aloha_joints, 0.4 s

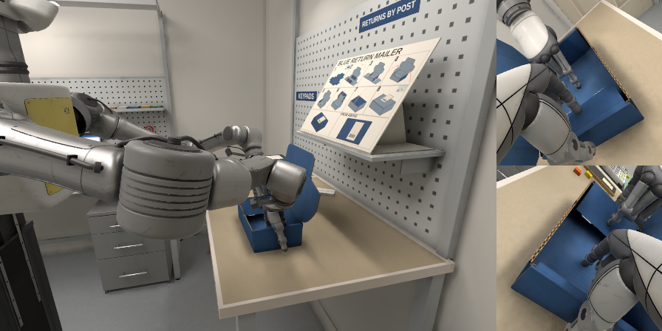R joints 70 48 -77 94 99 -47 -40, 662 -104 19, 9 -5 -99, 0 100 -5, 67, tips 9 -6 134, 16 108 135, 7 47 80, -11 43 71. L joints 50 32 -39 96 73 -79 -33, 658 68 61, 8 5 -100, -5 100 5, 28, tips 14 -20 134, 16 -82 135, 7 -47 81, -11 -43 72. Torso joints 728. Base. Camera 453 -728 425, 20 94 -28, 98 -21 -2
[0.878, 0.559, -0.675, 1.677, 1.282, -1.374, -0.572, 0.27, 0.014, -0.020, 0.134, 0.016, -0.082, 0.135, 0.007, -0.047, 0.081, -0.011, -0.043, 0.072, 1.218, 0.834, -1.350, 1.632, 1.719, -0.817, -0.702, 0.65, 0.009, -0.006, 0.134, 0.016, 0.108, 0.135, 0.007, 0.047, 0.080, -0.011, 0.043, 0.071, 0.728, 0.000, 0.000, 0.000]

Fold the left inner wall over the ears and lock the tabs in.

[0.884, 0.555, -0.688, 1.645, 1.292, -1.383, -0.615, 0.19, 0.015, -0.028, 0.134, 0.017, -0.082, 0.136, 0.007, -0.047, 0.080, -0.011, -0.043, 0.072, 1.229, 0.811, -1.387, 1.618, 1.676, -0.829, -0.662, 0.51, 0.009, -0.004, 0.134, 0.018, 0.098, 0.137, 0.007, 0.047, 0.080, -0.011, 0.043, 0.071, 0.726, 0.000, 0.000, 0.000]
